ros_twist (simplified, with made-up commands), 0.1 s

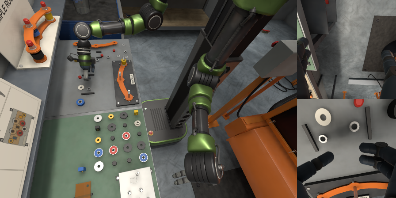R 560 -53 62, 2 -1 -100, -15 -99 0, 41, tips 0 -29 130, 12 28 131, -12 28 131. L 161 540 96, 3 8 -100, -100 7 -2, 126, tips 0 75 145, 12 -74 147, -12 -74 147. Base. Camera 417 519 702, -21 -49 -84, -97 20 12

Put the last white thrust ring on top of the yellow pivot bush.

right_twist: {linear: {x: 0.139, y: 0.079, z: -0.043}, angular: {x: 0.03, y: -0.03, z: -0.17}}
right_gripper: {position: 0.040}
right_thumb: {thumb_x: 0.000, thumb_y: 0.000, thumb_z: 0.000}
right_index: {index_x: 0.000, index_y: 0.000, index_z: 0.000}
right_middle: {middle_x: 0.000, middle_y: 0.000, middle_z: 0.000}
left_twist: {linear: {x: 0.000, y: 0.000, z: 0.000}, angular: {x: 0.00, y: 0.00, z: 0.00}}
left_gripper: {position: 0.126}
left_thumb: {thumb_x: 0.000, thumb_y: 0.000, thumb_z: 0.000}
left_index: {index_x: 0.000, index_y: 0.000, index_z: 0.000}
left_middle: {middle_x: 0.000, middle_y: 0.000, middle_z: 0.000}
cmd_vel: {linear: {x: 0.000, y: 0.000}, angular: {z: 0.00}}
